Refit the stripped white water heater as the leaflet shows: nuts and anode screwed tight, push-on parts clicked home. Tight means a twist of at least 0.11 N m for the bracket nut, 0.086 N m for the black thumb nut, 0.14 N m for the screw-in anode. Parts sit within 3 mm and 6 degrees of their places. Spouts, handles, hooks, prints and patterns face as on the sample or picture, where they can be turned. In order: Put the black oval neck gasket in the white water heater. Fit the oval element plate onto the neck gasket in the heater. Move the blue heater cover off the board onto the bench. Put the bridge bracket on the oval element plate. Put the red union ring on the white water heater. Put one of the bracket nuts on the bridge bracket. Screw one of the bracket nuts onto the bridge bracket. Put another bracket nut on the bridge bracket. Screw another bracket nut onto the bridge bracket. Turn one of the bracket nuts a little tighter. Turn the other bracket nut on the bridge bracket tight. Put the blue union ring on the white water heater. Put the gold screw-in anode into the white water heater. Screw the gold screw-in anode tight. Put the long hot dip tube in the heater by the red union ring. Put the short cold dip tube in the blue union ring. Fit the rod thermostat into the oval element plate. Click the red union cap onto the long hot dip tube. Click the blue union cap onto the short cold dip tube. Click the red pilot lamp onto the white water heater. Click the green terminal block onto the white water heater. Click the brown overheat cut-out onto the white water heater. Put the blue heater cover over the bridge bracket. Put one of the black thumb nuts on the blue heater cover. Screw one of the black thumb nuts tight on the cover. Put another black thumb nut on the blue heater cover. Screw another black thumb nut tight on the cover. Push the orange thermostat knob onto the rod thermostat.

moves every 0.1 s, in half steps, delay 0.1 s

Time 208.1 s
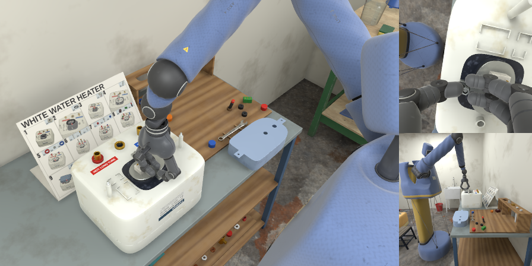C545 R485719429499600500419499559004t500485659i515508660m485515660e558576487

R500498496500502500500t500507496i500498498m500494498
R498498498500534500500
R496498500500572500500t500507496i500498499m500493497e499518512
R496498502500594500500
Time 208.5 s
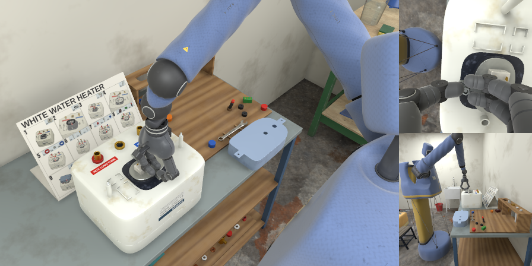C545 R485719430499600500437500578002t500486659i515507658m485515661e558577489

R496498502500598500500
R498498502500598500500t500507496
R498498502500600500500e501524518
R500498502500600500500
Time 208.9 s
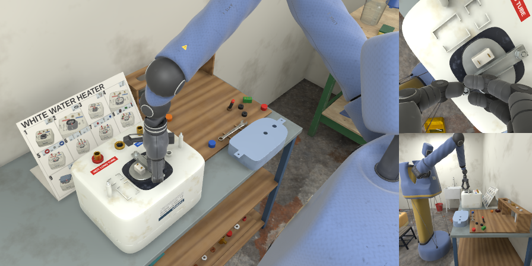C545 R484719431499600500496500600002t500487659i515506658m485515661e559582492

R500498502500598500500
R502498502500598500500
R502498502502600500500i500499500m500491496e503524516
R504498500502600500500
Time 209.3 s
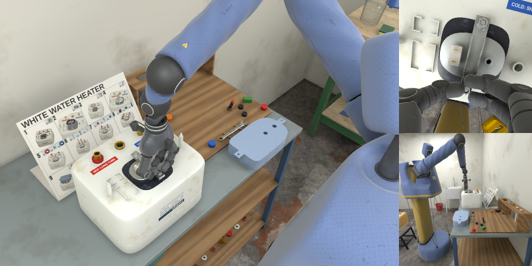C545 R485719432499600500572501570001t500488659i515506658m485515661e560588497

R504498500500598500500e505522516
R504498498500596500500
R506498498500594500500
R506498496500594500500e505524516
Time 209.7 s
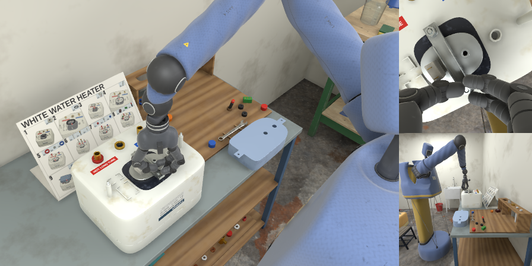C545 R485719433499600500599501513000t500488659i515506658m485515661e560591499

R506498494500594500500
R505498492500594500500
R503498492500594500500e501522512
R503498492500594500500e501518510
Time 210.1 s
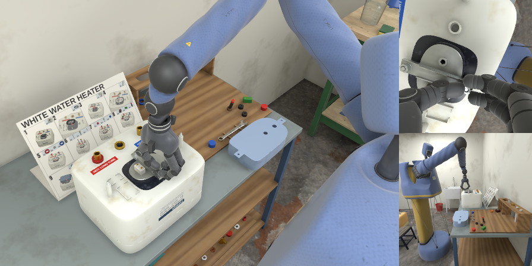C545 R487719433499600500584501446000t500487659i515506658m485515661e561596502

R503498490500596500500e501520510
R503498490500596500500e501520510
R501498490500594500500
R501498488500594500500
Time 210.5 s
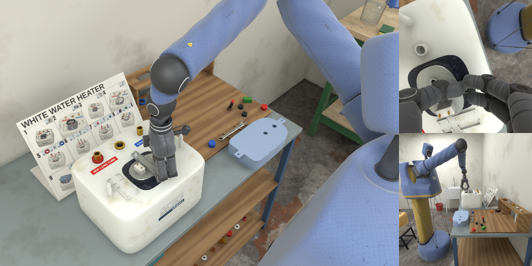C545 R488719432499600500519500402001t500487659i515506658m485515661e561601504

R499498488500594500500e497522508
R497498488500594500500e496518506
R497498488500594500500e496520506
R495498490500592500500e496520506
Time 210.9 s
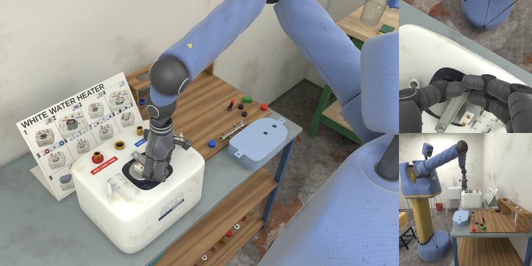C545 R488719431499600500451500413001t500486659i515506658m485514661e559605505

R495498490500590500500e496504500
R495498490500592500500e499478492
R493498490498594500500e500486494
R493498490500594502500e498508502
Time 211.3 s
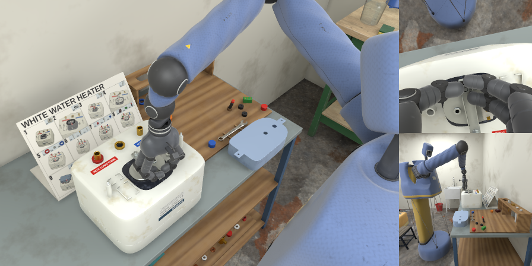C545 R487719430500600500410500456001t500486659i515506658m485514661e558603504

R493498492500596502500e496522506
R492498495500596500500t500506497e494524506
R494498494500576500500t500503499m500497498e500502502
R494498494500548500500t500499500m500501500e500514506
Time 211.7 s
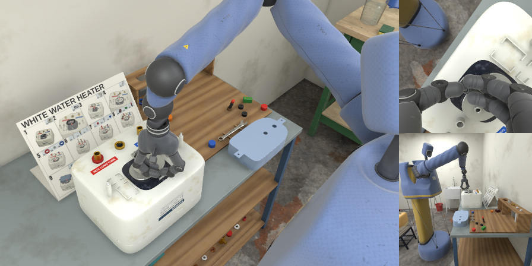C545 R486719430500600500405499530001t500486660i515506658m485514661e557605504

R496498494500528502500t500498500i500502500m500502500e497558520
R498500496500514500500t500497499i500504500m500504500e497562522
R500500500500504500500t500495500i500509501m500505500
Rt500497500i500509502m500502500
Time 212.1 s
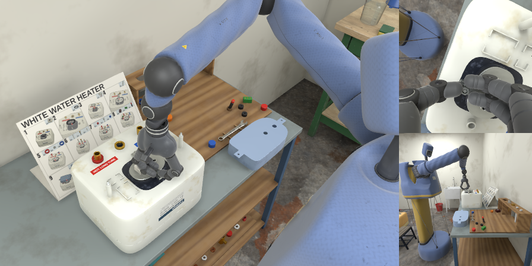C545 R485719429499600500409499542006t500484659i515508658m485516661e557613506

Rt500498500
Rt500500499i500504501m500499499
Ri500502501
R502498498500474500500
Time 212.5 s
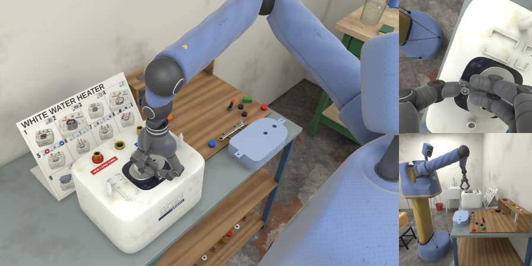C545 R485719429499600500409499542013t500481659i515516659m485517660e557613506

R504498496500434500500
R506498496500410500500
R506498498502404500500e506484498
R506498498502404500500
